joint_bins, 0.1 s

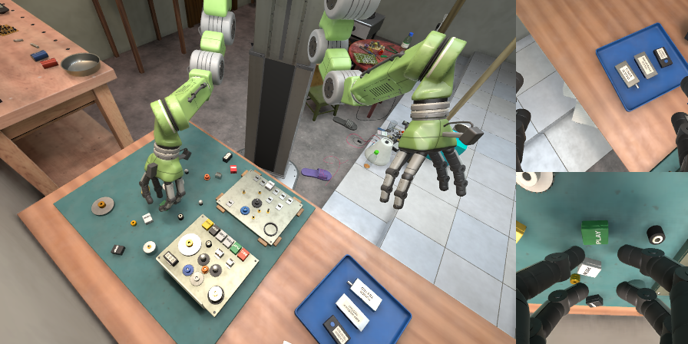R joints -13 0 59 48 22 -101 -38, 641 -112 905, 42 -7 -91, 16 99 0, 27, tips 18 -22 147, 18 21 146, -18 21 146, -18 -21 146. L joints 32 -17 82 75 42 -124 135, 509 469 1120, 53 36 -77, 56 -83 0, 126, tips 18 74 147, 18 -74 147, -18 -74 147, -18 74 147. Torso joints 718. Base. Camera 886 219 1518, -58 -16 -80, -35 93 8

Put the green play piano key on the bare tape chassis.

129 128 127 128 128 129 127 55 128 128 128 128 128 128 128 128 128 128 128 128 128 128 128 128 128 128 128 255 128 128 128 128 128 128 128 128 128 128 128 128 128 128 128 128
